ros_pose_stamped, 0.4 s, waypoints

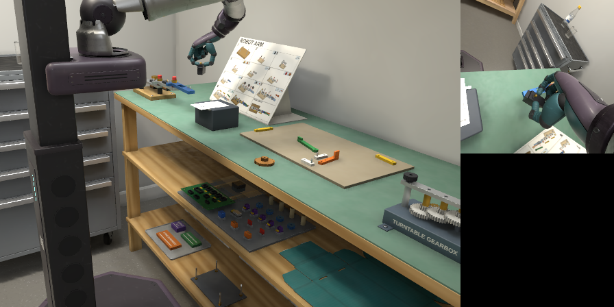R 496 240 1028, 0 2 -100, -72 70 2, 7, tips 19 31 107, 19 61 109, 7 45 62, -10 43 56, -22 42 51. Base. Camera -300 -1165 1301, 52 78 -36, 84 -54 4
pose: {position: {x: 0.4961, y: 0.2402, z: 1.0280}, orientation: {x: -0.389, y: 0.921, z: 0.011, w: 0.005}}
gripper: {position: 0.0074}
thumb: {thumb_x: 0.0186, thumb_y: 0.0309, thumb_z: 0.1067}
index: {index_x: 0.0186, index_y: 0.0613, index_z: 0.1086}
middle: {middle_x: 0.0068, middle_y: 0.0452, middle_z: 0.0623}
ring: {ring_x: -0.0099, ring_y: 0.0430, ring_z: 0.0556}
little: {little_x: -0.0218, little_y: 0.0416, little_z: 0.0506}
base: {forward: 0.0000, left: 0.0000, turn_left: 0.000}

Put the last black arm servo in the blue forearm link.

pose: {position: {x: 0.4777, y: 0.3070, z: 1.0270}, orientation: {x: -0.608, y: 0.794, z: 0.013, w: 0.012}}
gripper: {position: 0.0000}
thumb: {thumb_x: 0.0188, thumb_y: 0.0370, thumb_z: 0.1035}
index: {index_x: 0.0198, index_y: 0.0525, index_z: 0.1041}
middle: {middle_x: 0.0068, middle_y: 0.0444, middle_z: 0.0628}
ring: {ring_x: -0.0100, ring_y: 0.0432, ring_z: 0.0552}
little: {little_x: -0.0214, little_y: 0.0416, little_z: 0.0507}
base: {forward: 0.0000, left: -0.0002, turn_left: 0.000}
